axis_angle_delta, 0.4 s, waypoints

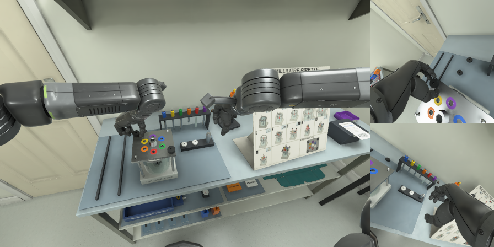R 415 -219 1054, 0 0 -100, 100 -9 0, 40, tips 15 19 124, 24 74 125, 7 74 125, -10 40 66, -21 39 60. L 501 78 997, 0 0 -100, -51 -86 0, 31, tips 15 -24 124, 24 -70 126, 6 -70 125, -10 -40 66, -22 -39 59. Base. Head -13 41. Camera 89 -20 1404, 71 -16 -68, -22 -98 1

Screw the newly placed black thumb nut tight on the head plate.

right position: 0.0 0.1 -0.1; rotation: -0.61 0.32 0.72 0.3; gripper: 4.1; thumb: 0.0 0.0 0.0; index: 0.0 0.0 0.0; middle: 0.0 0.0 0.0; ring: 0.0 0.0 0.0; little: 0.0 0.0 0.0
left position: -0.1 -0.1 -0.1; rotation: 0.02 0.01 1.00 40.3; gripper: 3.2; thumb: 0.0 0.0 0.0; index: 0.0 0.0 0.0; middle: 0.0 -0.1 0.0; ring: 0.0 0.0 0.0; little: 0.0 0.0 0.0
base: 0.0 0.0 0.0
head: 0.1 0.0
